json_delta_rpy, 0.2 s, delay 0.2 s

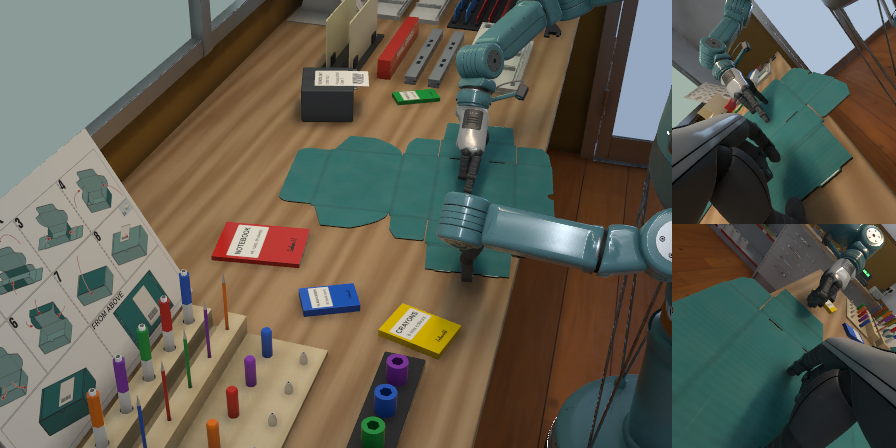R 464 -15 12, 0 1 -100, 9 100 1, 74, tips 15 -14 122, 15 105 124, 6 43 75. L 453 250 16, 0 -21 -98, 0 98 -21, 29, tips 16 -16 107, 16 -78 108, 6 -44 74. Base. Camera 471 1474 879, 14 -82 -55, -99 -17 1

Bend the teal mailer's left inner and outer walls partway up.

{"right": {"grip": 0.61, "thumb": {"thumb_x": 0.7, "thumb_y": 2.0, "thumb_z": 0.3}}, "left": {"position": {"x": 0.5, "y": -0.4, "z": -0.8}, "grip": 0.31}}
